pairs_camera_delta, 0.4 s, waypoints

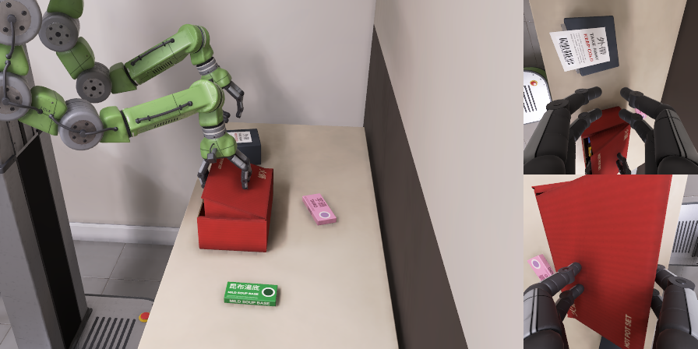R -92 23 1514, 18 85 49, -98 11 17, 79, tips 18 -50 146, 18 46 146, -18 46 147, -18 -51 146. L -90 -185 1716, 42 80 43, 90 -32 -28, 26, tips 18 21 147, 18 -21 147, -18 -21 147, -18 21 147. Base. Camera 929, 0 -86 -52

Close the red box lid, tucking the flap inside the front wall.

R: position x=-3 y=+4 z=+2 rotation rx=-0.1 ry=-0.8 rz=+1.4 grip=-10 thumb thumb_x=+0 thumb_y=+1 thumb_z=+0 index index_x=+0 index_y=+1 index_z=+1 middle middle_x=+0 middle_y=+2 middle_z=+0 ring ring_x=+0 ring_y=+5 ring_z=+1 | L: position x=-1 y=-1 z=+0 grip=+1 thumb thumb_x=+0 thumb_y=+0 thumb_z=+0 index index_x=+0 index_y=+0 index_z=+0 middle middle_x=+0 middle_y=+0 middle_z=+0 ring ring_x=+0 ring_y=+0 ring_z=+0 | base forward=+0 left=+0 turn_left=+0.0
